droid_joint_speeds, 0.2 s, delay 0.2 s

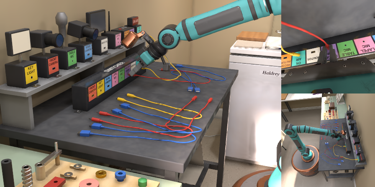R joints 0 -6 118 -5 23 7, 726 -2 57, 70 -3 -72, 5 100 1, 10. Camera 212 1380 463, 31 -89 -32, -94 -33 1

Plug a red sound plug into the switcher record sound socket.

[0.00, 0.03, -0.02, -0.01, -0.01, 0.01, 1.00]
